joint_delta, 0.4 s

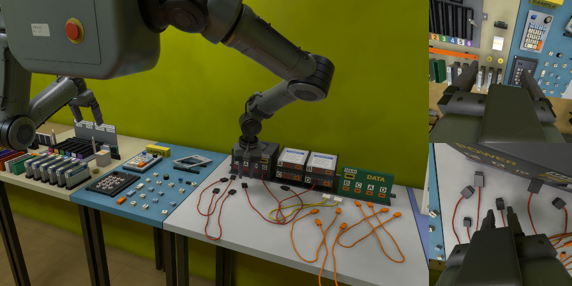R joints 47 48 -83 90 -53 -28 93, 434 -260 57, 13 7 -99, 44 -90 0, 29. L joints -23 1 11 137 39 -102 -46, 305 350 223, 26 0 -97, 0 -100 0, 94. Torso joints 609. Base. Camera -579 -568 593, 85 37 -36, 40 -92 1

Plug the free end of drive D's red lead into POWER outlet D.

R472468489432555507455500 B500500500
